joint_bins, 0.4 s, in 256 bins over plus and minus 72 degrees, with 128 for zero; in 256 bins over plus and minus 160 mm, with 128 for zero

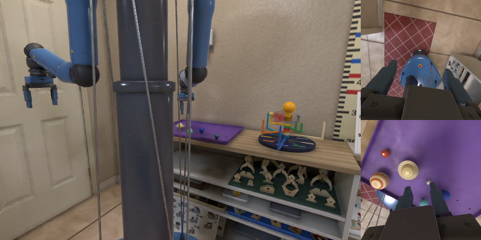R joints 2 9 86 -2 -95 -9, 502 -249 123, 0 -1 -100, 12 -99 1, 36. L joints 53 -5 119 1 -112 -3, 279 450 226, 2 3 -100, 76 -65 0, 94. Torso joints 808. Base. Camera -702 -29 339, 97 -15 -21, -15 -99 -1

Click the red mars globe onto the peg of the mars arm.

111 145 99 128 139 145 98 128 128 128 128 128 128 255 128 128 128 128
